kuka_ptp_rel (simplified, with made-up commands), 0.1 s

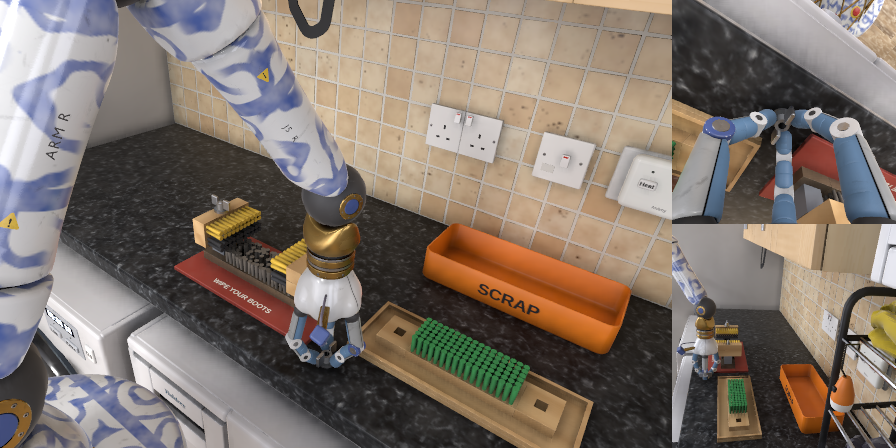R joints -4 23 -17 124 11 34 -110, 426 -70 23, 0 -1 -100, 0 100 -1, 17, tips 0 -18 146, 14 8 145, -13 8 145. Torso joints 572. Base. Camera 25 -342 526, 71 48 -51, 59 -81 6

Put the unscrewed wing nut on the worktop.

PTP_REL {A1 -0.47, A2 -1.79, A3 -0.48, A4 -0.59, A5 -1.08, A6 2.30, A7 0.92}
GRIP(26.6)
SET_thumb({thumb_x 0.0, thumb_y -4.3, thumb_z 1.1})
SET_index({index_x 2.7, index_y 2.4, index_z 1.0})
SET_middle({middle_x -3.5, middle_y 2.4, middle_z 1.0})
